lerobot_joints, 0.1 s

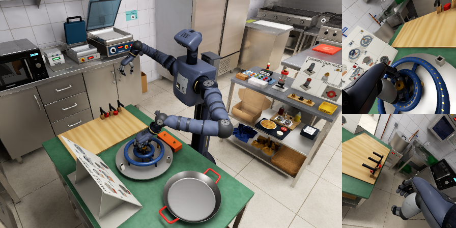R joints 136 103 -102 135 -94 89 -147, 361 -387 1097, 0 0 -100, 100 0 0, 36, tips 15 22 124, 21 72 125, 4 73 126, -13 73 122, -28 75 110. L joints 77 68 -79 113 70 -58 25, 532 262 954, -1 1 -100, -91 41 1, 21, tips 19 -28 124, 23 -63 125, 5 -65 125, -9 -40 60, -21 -40 55. Torso joints 675. Base. Camera 854 1087 1819, -42 -69 -59, -86 51 2
{"right_j1.pos": 136.1, "right_j2.pos": 102.7, "right_j3.pos": -102.2, "right_j4.pos": 135.0, "right_j5.pos": -93.8, "right_j6.pos": 89.1, "right_j7.pos": -147.3, "right_grip.pos": 37, "right_thumb_x.pos": 14.7, "right_thumb_y.pos": 21.5, "right_thumb_z.pos": 124.2, "right_index_x.pos": 21.2, "right_index_y.pos": 72.3, "right_index_z.pos": 125.2, "right_middle_x.pos": 3.6, "right_middle_y.pos": 72.7, "right_middle_z.pos": 125.5, "right_ring_x.pos": -12.9, "right_ring_y.pos": 72.8, "right_ring_z.pos": 121.8, "right_little_x.pos": -27.9, "right_little_y.pos": 74.6, "right_little_z.pos": 109.7, "left_j1.pos": 76.7, "left_j2.pos": 67.5, "left_j3.pos": -78.6, "left_j4.pos": 113.1, "left_j5.pos": 70.4, "left_j6.pos": -57.6, "left_j7.pos": 24.8, "left_grip.pos": 22, "left_thumb_x.pos": 18.5, "left_thumb_y.pos": -28.4, "left_thumb_z.pos": 123.9, "left_index_x.pos": 23.4, "left_index_y.pos": -63.0, "left_index_z.pos": 125.0, "left_middle_x.pos": 5.1, "left_middle_y.pos": -65.3, "left_middle_z.pos": 124.6, "left_ring_x.pos": -9.4, "left_ring_y.pos": -39.9, "left_ring_z.pos": 60.5, "left_little_x.pos": -20.7, "left_little_y.pos": -39.5, "left_little_z.pos": 54.7, "t1.pos": 674.8, "forward.pos": 0.0, "left.pos": 0.0, "turn_left.pos": 0.0}

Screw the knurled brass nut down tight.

{"right_j1.pos": 136.2, "right_j2.pos": 102.4, "right_j3.pos": -102.1, "right_j4.pos": 134.8, "right_j5.pos": -93.6, "right_j6.pos": 89.2, "right_j7.pos": -147.2, "right_grip.pos": 37, "right_thumb_x.pos": 14.6, "right_thumb_y.pos": 21.6, "right_thumb_z.pos": 124.2, "right_index_x.pos": 21.2, "right_index_y.pos": 71.7, "right_index_z.pos": 125.2, "right_middle_x.pos": 3.6, "right_middle_y.pos": 72.7, "right_middle_z.pos": 125.5, "right_ring_x.pos": -12.8, "right_ring_y.pos": 72.8, "right_ring_z.pos": 121.8, "right_little_x.pos": -27.8, "right_little_y.pos": 74.8, "right_little_z.pos": 109.7, "left_j1.pos": 78.3, "left_j2.pos": 67.4, "left_j3.pos": -79.6, "left_j4.pos": 105.5, "left_j5.pos": 90.7, "left_j6.pos": -54.1, "left_j7.pos": -8.7, "left_grip.pos": 6, "left_thumb_x.pos": 15.5, "left_thumb_y.pos": -47.4, "left_thumb_z.pos": 116.9, "left_index_x.pos": 22.4, "left_index_y.pos": -54.0, "left_index_z.pos": 122.0, "left_middle_x.pos": 6.1, "left_middle_y.pos": -57.3, "left_middle_z.pos": 121.6, "left_ring_x.pos": -9.4, "left_ring_y.pos": -40.0, "left_ring_z.pos": 58.2, "left_little_x.pos": -20.6, "left_little_y.pos": -39.5, "left_little_z.pos": 53.1, "t1.pos": 673.2, "forward.pos": 0.0, "left.pos": 0.0, "turn_left.pos": 0.0}
